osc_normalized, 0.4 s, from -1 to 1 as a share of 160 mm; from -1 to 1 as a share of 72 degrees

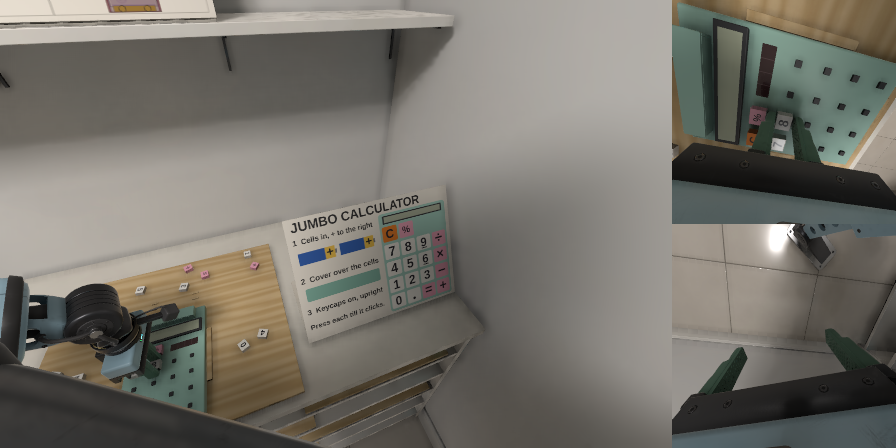R 40 -338 445, 1 0 -100, 62 79 0, 110. L 262 445 840, 1 0 -100, -85 -53 -1, 24. Base. Head 12 41. Camera 113 18 1438, 74 16 -66, 21 -98 0

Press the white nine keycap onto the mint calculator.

[0.000, 0.000, 0.000, 0.000, 0.000, 0.000, -1.00, -0.029, 0.094, 0.080, 0.002, 0.000, -0.025, 0.56, 0.000, 0.000, 0.000, 0.000, 0.000]
